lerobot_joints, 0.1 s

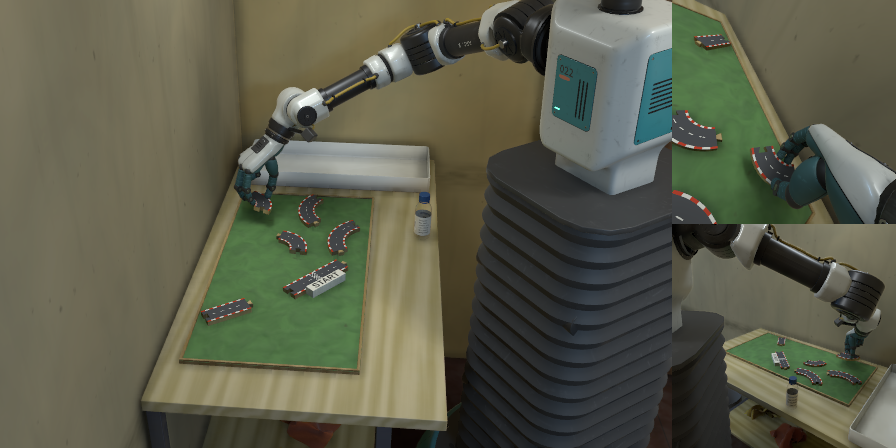R joints -15 68 81 79 -33 -15, 377 -607 747, -1 -1 -100, 100 0 -1, 26, tips 15 27 124, 23 69 125, 7 69 125, -10 41 57, -21 40 52. Torso joints 313. Base. Camera 1021 837 1636, -43 -74 -52, -86 50 1
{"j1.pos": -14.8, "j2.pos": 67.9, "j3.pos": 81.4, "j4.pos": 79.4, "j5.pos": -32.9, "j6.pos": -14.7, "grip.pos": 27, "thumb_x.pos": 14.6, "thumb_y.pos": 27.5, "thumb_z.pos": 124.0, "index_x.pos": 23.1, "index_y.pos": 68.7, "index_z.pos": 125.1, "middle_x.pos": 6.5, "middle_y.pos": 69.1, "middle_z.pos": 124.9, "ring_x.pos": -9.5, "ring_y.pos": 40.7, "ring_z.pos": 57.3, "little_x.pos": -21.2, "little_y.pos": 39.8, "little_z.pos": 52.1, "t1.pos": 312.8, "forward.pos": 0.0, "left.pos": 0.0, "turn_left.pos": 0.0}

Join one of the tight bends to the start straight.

{"j1.pos": -15.3, "j2.pos": 62.9, "j3.pos": 88.7, "j4.pos": 54.2, "j5.pos": -34.2, "j6.pos": 13.7, "grip.pos": 12, "thumb_x.pos": 17.6, "thumb_y.pos": 44.5, "thumb_z.pos": 119.0, "index_x.pos": 22.5, "index_y.pos": 60.8, "index_z.pos": 123.0, "middle_x.pos": 5.8, "middle_y.pos": 61.2, "middle_z.pos": 122.3, "ring_x.pos": -10.5, "ring_y.pos": 41.7, "ring_z.pos": 56.3, "little_x.pos": -21.2, "little_y.pos": 40.8, "little_z.pos": 51.1, "t1.pos": 312.8, "forward.pos": 0.0, "left.pos": 0.0, "turn_left.pos": 0.0}
